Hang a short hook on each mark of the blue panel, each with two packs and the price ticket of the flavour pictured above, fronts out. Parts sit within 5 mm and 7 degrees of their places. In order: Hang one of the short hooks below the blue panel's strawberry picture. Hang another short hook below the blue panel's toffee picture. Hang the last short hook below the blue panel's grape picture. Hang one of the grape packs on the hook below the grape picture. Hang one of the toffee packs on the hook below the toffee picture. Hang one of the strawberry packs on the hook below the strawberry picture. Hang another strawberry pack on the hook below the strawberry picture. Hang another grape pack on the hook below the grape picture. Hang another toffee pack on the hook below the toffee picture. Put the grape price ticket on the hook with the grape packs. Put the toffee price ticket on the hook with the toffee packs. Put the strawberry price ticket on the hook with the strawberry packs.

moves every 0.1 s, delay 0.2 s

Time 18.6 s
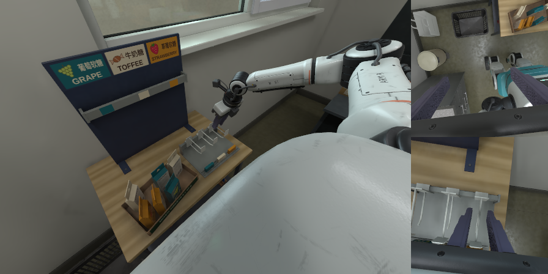C547 R514630388477594526574500567031e587534333 L419501216500600500572500569128e435469152 E456547

R500526500e493510504 Le500499500
R500522500e495512502
R501517500
R500509500500500500500
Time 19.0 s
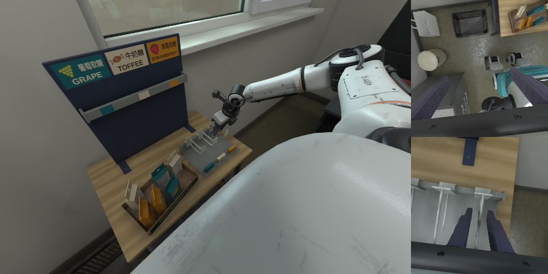C547 R514641388477594526574500567031e583538335 L419501216500600500572500569128e435470151 E456547

hold
hold
R500500500500500500469
hold
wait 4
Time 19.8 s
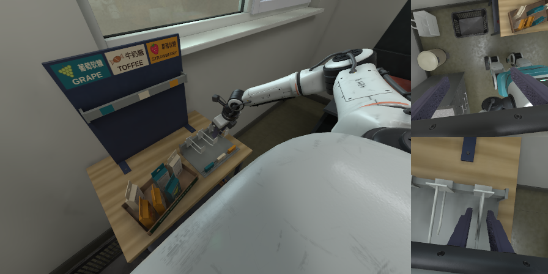C547 R514643388477594526574500567031e582539336 L419501216500600500572500569128e435470151 E456547

hold
hold
hold
hold
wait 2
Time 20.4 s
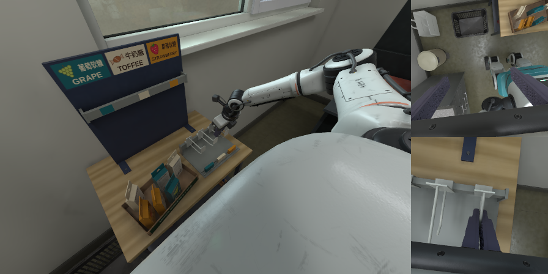C547 R514643388477594526574500567004e582539336 L419501216500600500572500569128e435470151 E456547

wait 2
R500493500
R500486500
R500481500
R500478500
R499473500
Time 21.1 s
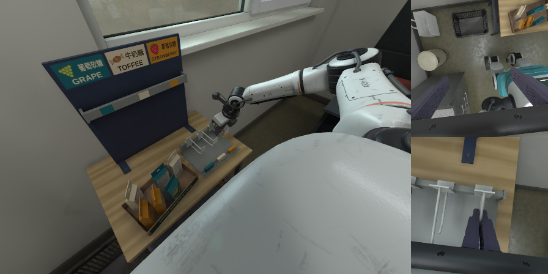C547 R515638388478594526574500567004e584538335 L419501216500600500572500569128e435470151 E456547

R499468500
R495458499
R490449497
R481446495499499500500
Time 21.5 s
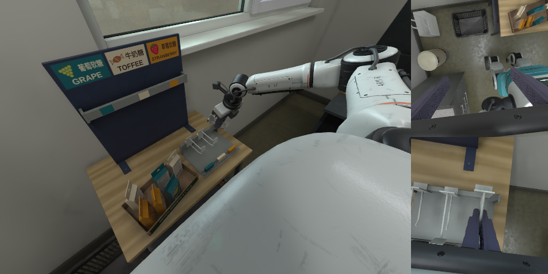C547 R514624388477594526574500567004e589536332 L419501216500600500572500569128e435469151 E456547

R473448493
R467449491e481484510
R465448491500500499500
R465447491
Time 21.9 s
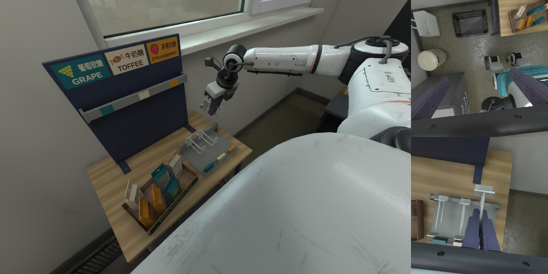C547 R503601385477594525574500568004e585531334 L419501216500600500572500569128e435470151 E456547

R465450493499500499500
R464457503
R465466513
R473478516e470485505
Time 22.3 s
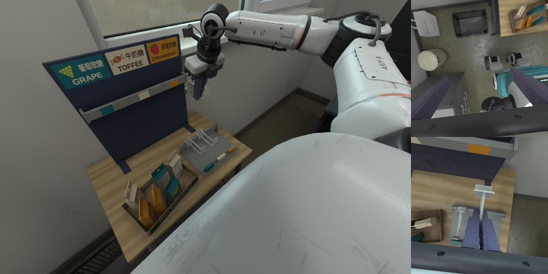C547 R488580383479595524574500568004e572523339 L419501216500600500572500569128e435470151 E456547

R483489514
R492495508
hold
R500500501
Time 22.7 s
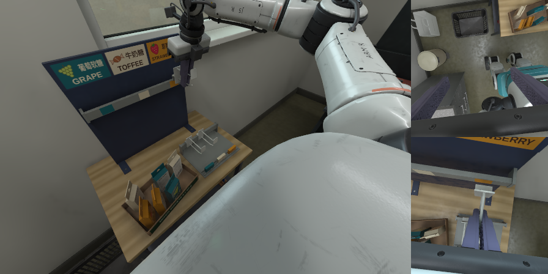C547 R479573388479595523574500568004e561518341 L419501216500600500572500569128e435470151 E456547

hold
R500500501
R496501505
R491501510
R488502512500499501500
